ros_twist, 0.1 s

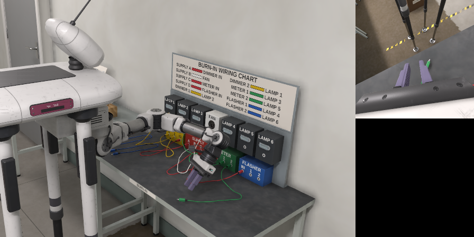R 521 -247 96, -57 15 -81, 25 97 0, 25. Camera -460 -1277 922, 62 70 -35, 76 -65 4

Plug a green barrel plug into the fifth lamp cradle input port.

twist: {linear: {x: 0.031, y: 0.038, z: -0.061}, angular: {x: 0.01, y: 0.01, z: -1.20}}
gripper: {position: 0.025}
